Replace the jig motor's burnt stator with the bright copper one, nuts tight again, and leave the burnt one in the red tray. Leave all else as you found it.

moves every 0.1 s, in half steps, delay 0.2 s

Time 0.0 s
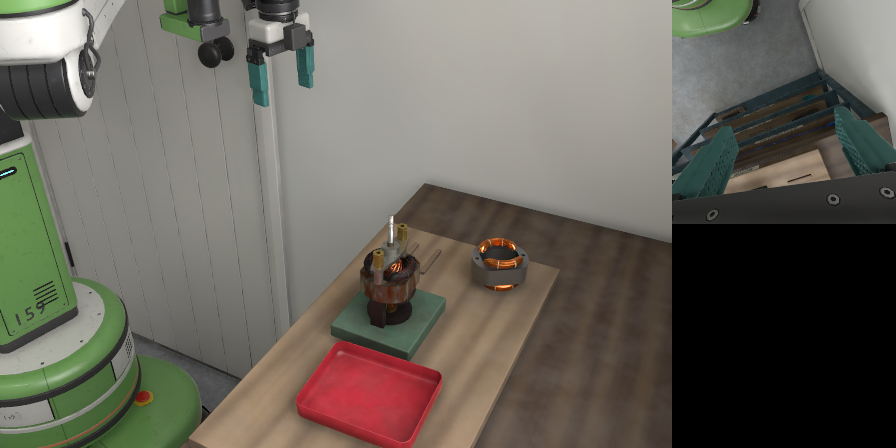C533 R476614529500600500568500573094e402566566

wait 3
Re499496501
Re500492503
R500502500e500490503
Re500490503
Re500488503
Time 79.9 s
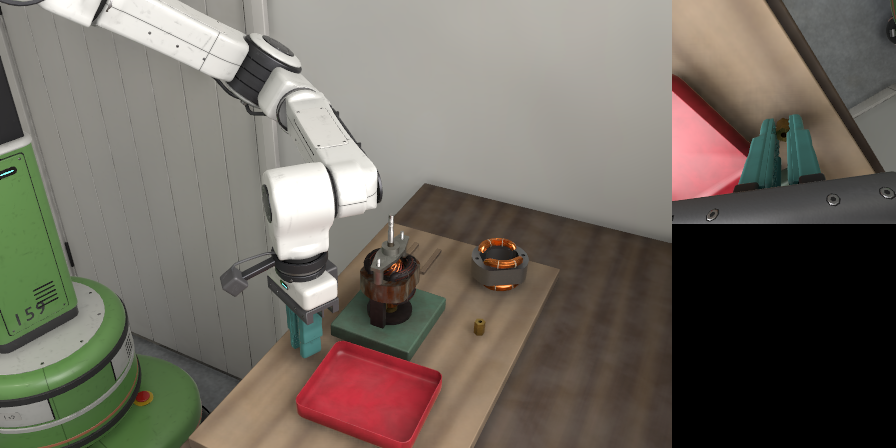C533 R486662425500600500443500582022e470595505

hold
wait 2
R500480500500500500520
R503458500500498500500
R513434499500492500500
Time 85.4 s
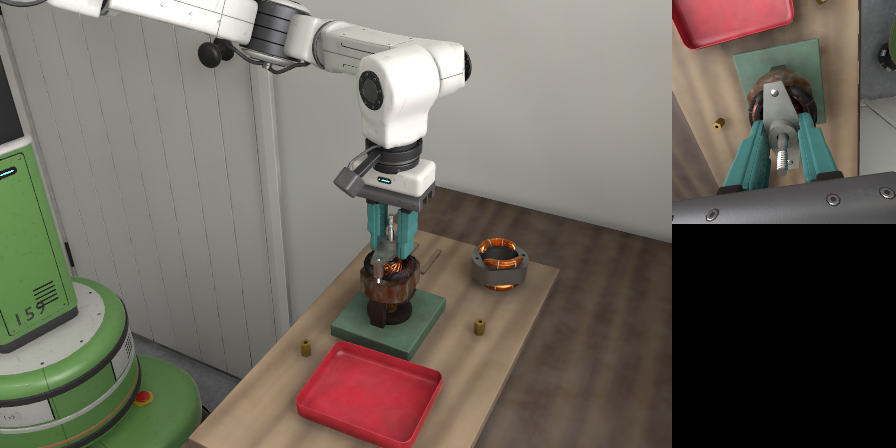C533 R516634441500600500413500550030e475581513

R500458500e510474505
R500442500e512470505
R500440500e511472504
R500436500e515460502
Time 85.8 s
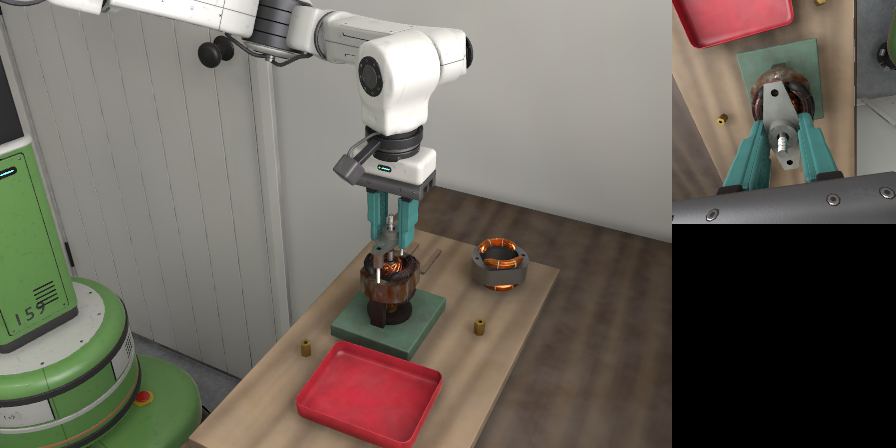C533 R516628441500600500413500550030e476578513

R506440492e521442500
R525464468e530450471
R546492443e534476438
R555526430e530498423
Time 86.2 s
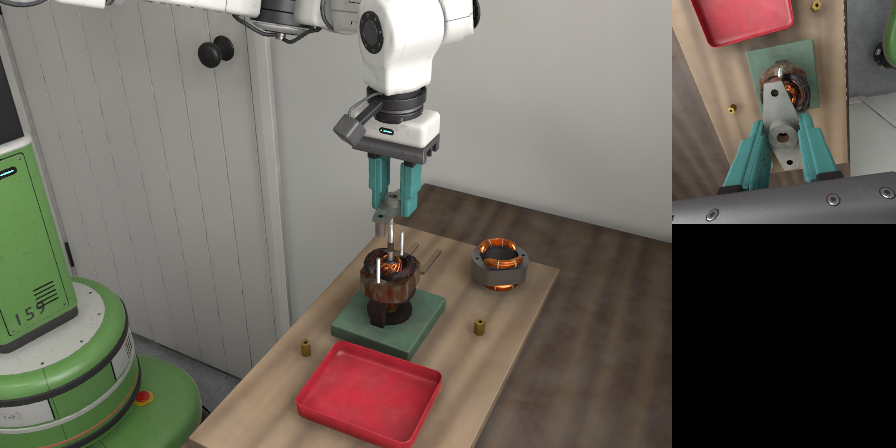C533 R517616440500600500413500550030e480570513

R555550433e523510421
R549570438e514520426
R545580445e507530427
R540586451e500538431
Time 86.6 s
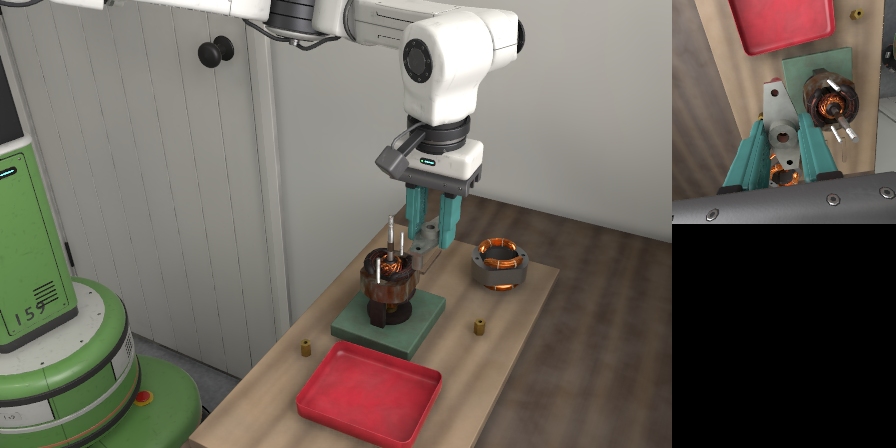C533 R529625424499600500413499550030e487568495

R534592460
R526594469
R517592480
R509578489
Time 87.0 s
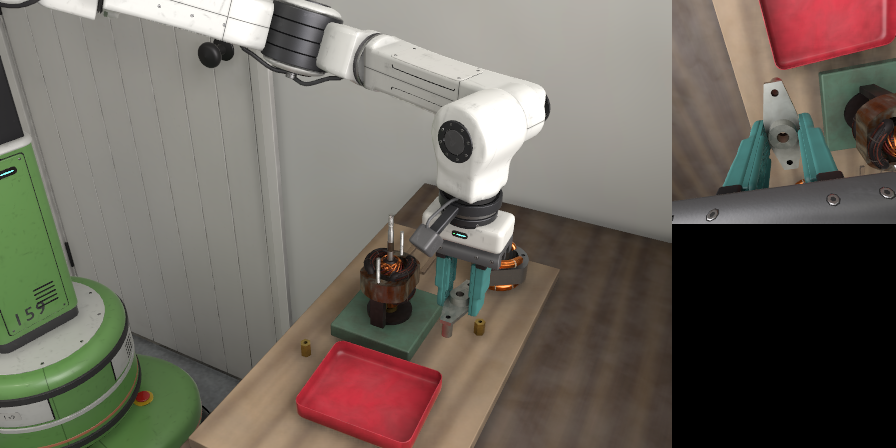C533 R536643415500600500413499550030e486576480

R503562497
R500544500
R500532500
R500522500
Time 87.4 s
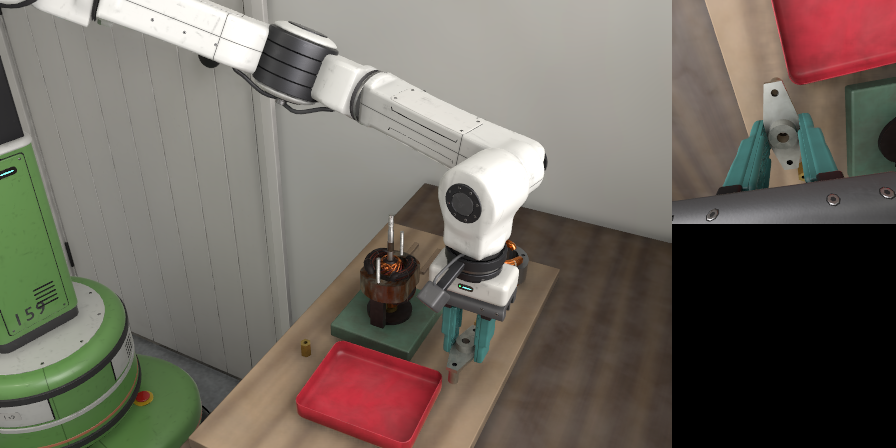C533 R537657414500600500413500550030e484582475

R500514500
R499508501
hold
hold
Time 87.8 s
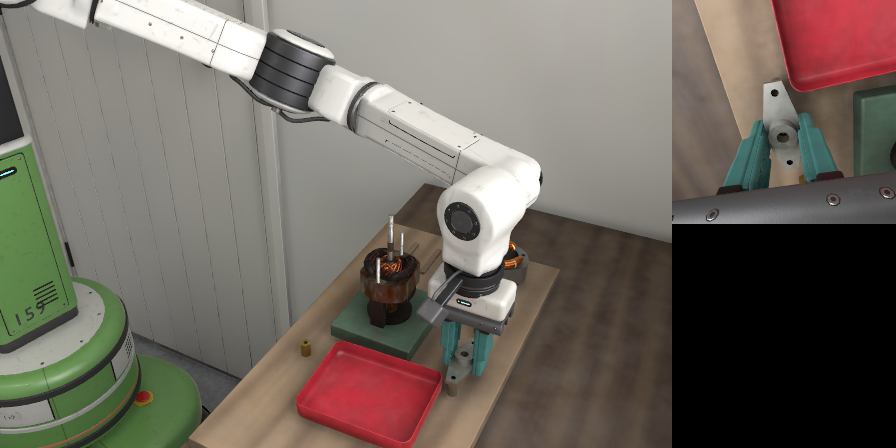C533 R538661414500600500413500550030e484583474

R500500500500500500514
hold
hold
hold
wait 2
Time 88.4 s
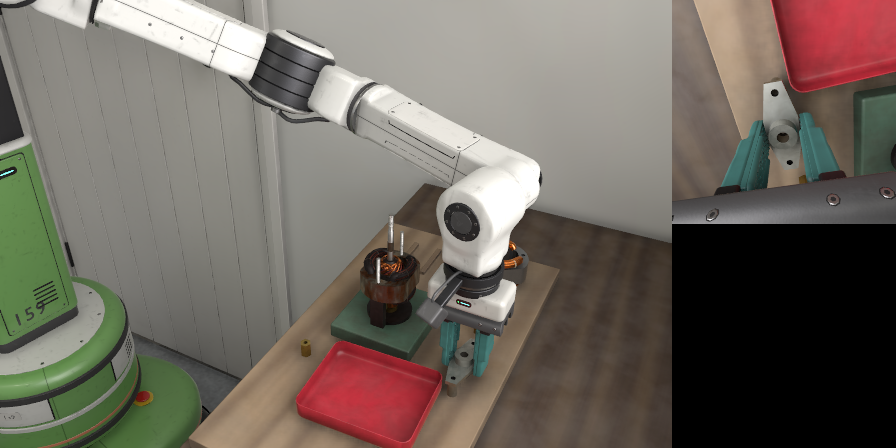C533 R538661414500600500413500550036e483583474

hold
hold
R500480500e507486507
R497456500499500501540e509478516
R493434501494502502540e511478528
